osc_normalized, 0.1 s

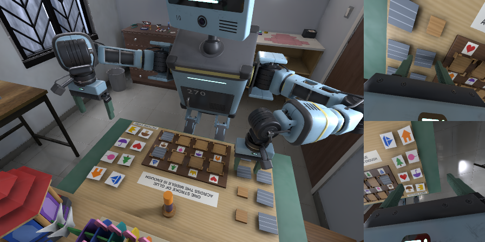R 486 -331 1047, 0 0 -100, 0 -100 0, 110. L 448 216 901, 1 0 -100, 8 -100 0, 58. Base. Camera 880 101 1434, -74 -22 -64, -30 95 2

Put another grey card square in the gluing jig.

[0.000, 0.000, 0.000, 0.000, 0.000, 0.000, -1.00, 0.002, -0.001, -0.024, 0.000, 0.000, -0.007, -0.06, 0.000, 0.000, 0.000]
